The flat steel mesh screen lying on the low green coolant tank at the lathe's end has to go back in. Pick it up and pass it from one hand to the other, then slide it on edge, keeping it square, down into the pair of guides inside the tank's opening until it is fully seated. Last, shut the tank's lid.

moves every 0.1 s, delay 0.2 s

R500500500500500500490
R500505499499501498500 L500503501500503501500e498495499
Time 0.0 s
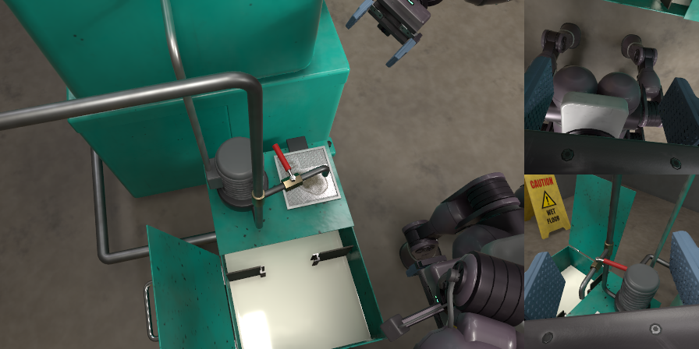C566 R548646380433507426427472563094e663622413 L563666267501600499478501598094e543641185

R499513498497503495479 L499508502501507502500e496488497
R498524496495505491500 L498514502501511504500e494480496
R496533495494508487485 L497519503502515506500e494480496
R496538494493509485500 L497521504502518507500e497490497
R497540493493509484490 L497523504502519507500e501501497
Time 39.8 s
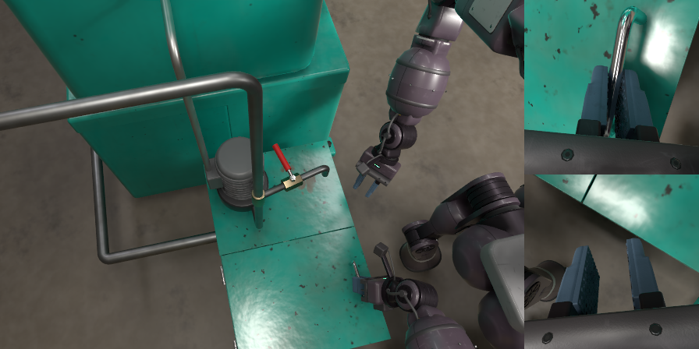C566 R566756351467582454422503562028e599650422 L559769290450582527586547518018e596694201

L504494498
L510484495
L511469493e500495480
L507456493e494492477
L501448494e490490478
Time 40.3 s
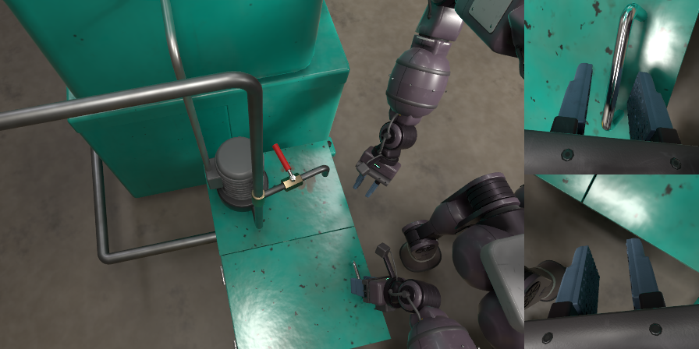C566 R566757351467582454422503562028e599650422 L561767289450582526586547519034e597694199

L498447495e489490482
L496454497e489491487
L496465498e490493492
L498480499
L498491500
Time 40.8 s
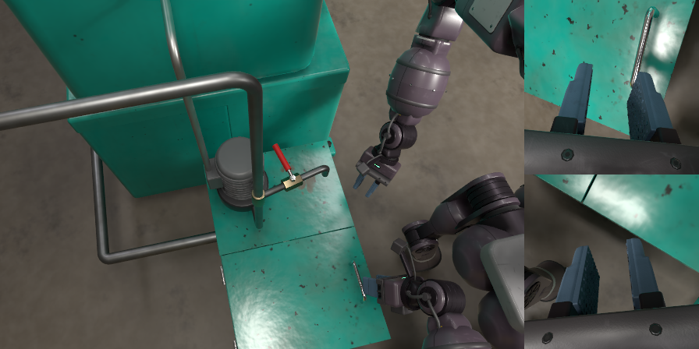C566 R566756351467582454422503562028e599650423 L562743286450582527586547519034e593689189

hold
hold
hold
hold
hold
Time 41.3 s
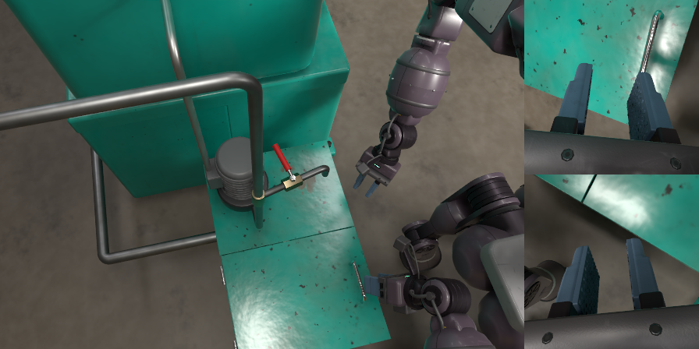C566 R566756351467582454422503562028e599650422 L562738286450582526586547519034e591688188

hold
hold
hold
hold
hold
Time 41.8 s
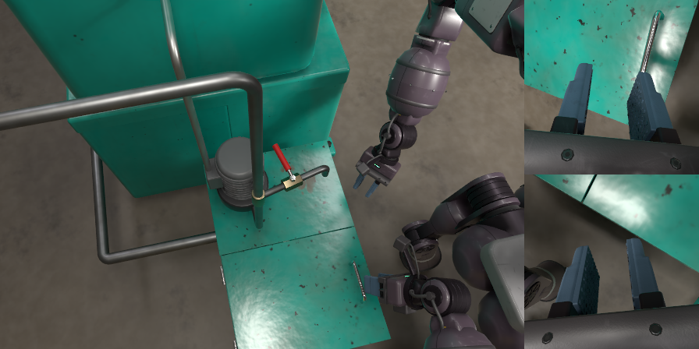C566 R566756351467582454422503562028e599650423 L562738286450582526586547519034e591688188

done
